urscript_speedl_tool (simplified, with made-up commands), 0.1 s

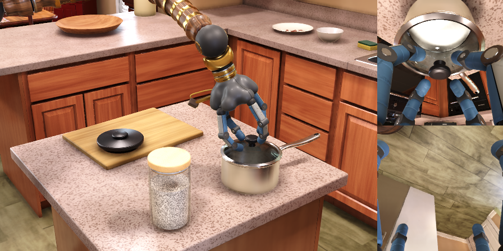R -496 342 641, 10 100 -1, 32 -4 -95, 195, tips 0 -110 179, 109 0 179, 0 109 179, -109 0 179. L 164 572 1208, 38 92 -3, -58 26 77, 57, tips 0 38 179, 45 0 179, 0 -38 179, -38 0 178. Camera 708, 0 41 91, 100 0 0

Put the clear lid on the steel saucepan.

right: speedl(in_tool([0.000, 0.000, 0.000, 0.00, 0.00, 0.00]), a=5)
right: rq_move(0)
right: set_thumb([0.000, 0.000, 0.000])
right: set_index([0.000, 0.000, 0.000])
right: set_middle([0.000, 0.000, 0.000])
right: set_ring([0.000, 0.000, 0.000])
left: speedl(in_tool([-0.002, 0.002, -0.038, 0.00, 0.00, 0.00]), a=5)
left: rq_move(181)
left: set_thumb([0.000, 0.000, 0.000])
left: set_index([-0.035, -0.007, -0.008])
left: set_middle([0.000, 0.000, 0.000])
left: set_ring([0.000, 0.000, 0.000])
